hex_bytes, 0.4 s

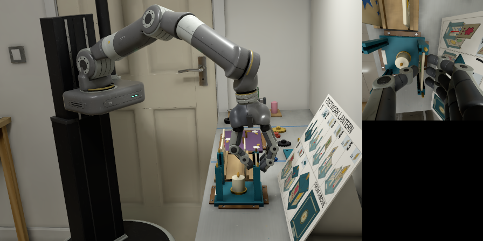R 181 459 1093, 11 99 -2, 98 -11 -14, 15, tips 0 -21 176, 30 18 178, 0 18 178, -30 18 178. Base. Camera 568, -2 28 96, 100 7 0

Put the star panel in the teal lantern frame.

80C8166EA7E47FC81CE53800800800800800800800800800800800800800800800
